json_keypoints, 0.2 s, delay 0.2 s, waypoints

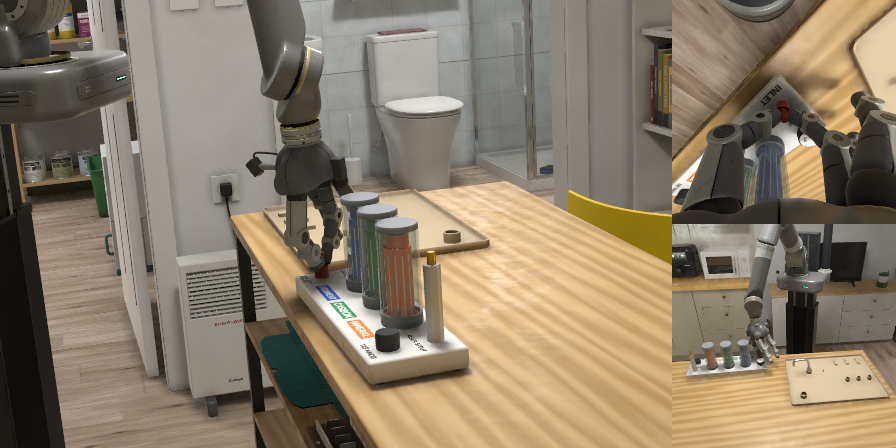R 519 -43 71, 5 8 -100, 31 95 9, 5, tips 0 -16 175, 30 95 176, 0 13 178, -30 107 171. Base. Camera 951 -1618 534, -24 94 -25, 97 23 -7
{"arm": {"points": [512.5, -52.7, 190.5, 515.2, -55.0, 69.9, 523.0, -31.3, 72.2], "thumb": [0.0, -15.6, 174.9], "index": [30.3, 95.2, 175.8], "middle": [0.0, 12.7, 177.6], "ring": [-30.3, 106.6, 171.2]}, "base": [0.0, 0.0, 0.000]}

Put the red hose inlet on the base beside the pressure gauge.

{"arm": {"points": [513.5, -52.1, 183.5, 516.1, -52.5, 63.1, 522.5, -33.6, 64.9], "thumb": [0.0, 7.4, 163.9], "index": [30.3, 97.2, 174.8], "middle": [0.0, -23.3, 156.6], "ring": [-30.3, 107.3, 170.7]}}
